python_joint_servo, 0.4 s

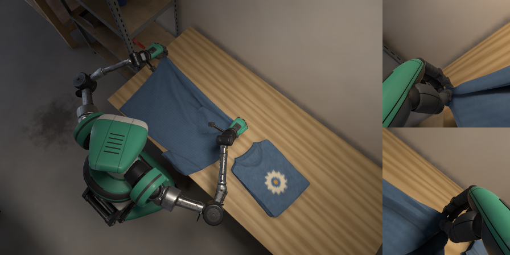R joints 112 73 -79 111 60 -59 44, 649 -304 898, 29 0 -96, 96 0 29, 0, tips 16 45 122, 20 59 126, 3 58 126, -12 51 121, -28 53 109. L joints 91 64 -54 106 48 -60 42, 693 292 916, 41 -1 -91, -91 0 -41, 0, tips 16 -49 120, 22 -61 126, 4 -56 124, -13 -52 121, -28 -55 109. Torso joints 88. Base. Camera 189 -385 2077, 23 21 -95, 67 -74 0
right.servo_j([1.961, 1.280, -1.384, 1.929, 1.048, -1.035, 0.767])
right.gripper.move(0.000)
right.move_thumb(0.016, 0.045, 0.122)
right.move_index(0.020, 0.059, 0.126)
right.move_middle(0.003, 0.058, 0.126)
right.move_ring(-0.012, 0.051, 0.121)
right.move_little(-0.028, 0.053, 0.109)
left.servo_j([1.584, 1.126, -0.947, 1.841, 0.844, -1.050, 0.733])
left.gripper.move(0.000)
left.move_thumb(0.016, -0.049, 0.120)
left.move_index(0.022, -0.061, 0.126)
left.move_middle(0.004, -0.056, 0.124)
left.move_ring(-0.013, -0.052, 0.121)
left.move_little(-0.028, -0.055, 0.109)
torso.move(0.088)
base.move(0.000, 0.000, 0.000)

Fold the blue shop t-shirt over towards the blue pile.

right.servo_j([1.980, 1.226, -1.458, 1.861, 1.017, -0.984, 0.786])
right.gripper.move(0.001)
right.move_thumb(0.021, 0.081, 0.099)
right.move_index(0.019, 0.033, 0.113)
right.move_middle(0.005, 0.044, 0.119)
left.servo_j([1.554, 1.084, -0.962, 1.766, 0.782, -0.964, 0.734])
left.move_thumb(0.021, -0.080, 0.100)
left.move_index(0.020, -0.035, 0.114)
left.move_middle(0.005, -0.045, 0.119)
